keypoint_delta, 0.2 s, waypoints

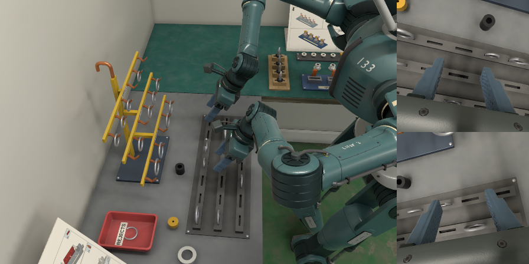R 6 837 908, -50 86 5, 12 1 99, 60. L 28 840 704, -50 86 6, 10 -1 99, 51. Base. Camera 969, -3 72 70, 100 4 0

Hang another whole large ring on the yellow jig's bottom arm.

R537525498500500500500499500 L546523497501501500501500500 B500500500
